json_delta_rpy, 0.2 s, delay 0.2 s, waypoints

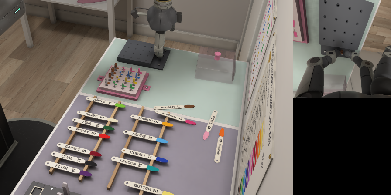R 596 255 35, 0 3 -100, -12 99 3, 14, tips 0 -19 176, 30 124 158, 0 18 178, -30 123 158. Base. Camera 799 -741 739, -18 71 -68, 96 26 3

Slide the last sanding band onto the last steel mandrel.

{"arm": {"position": {"x": -1.0, "y": -0.8, "z": -5.2}, "thumb": {"thumb_x": 0.0, "thumb_y": -0.1, "thumb_z": -0.1}, "index": {"index_x": 0.0, "index_y": -0.5, "index_z": 0.6}, "middle": {"middle_x": 0.0, "middle_y": 0.2, "middle_z": 0.0}, "ring": {"ring_x": 0.0, "ring_y": 2.1, "ring_z": -1.9}}}
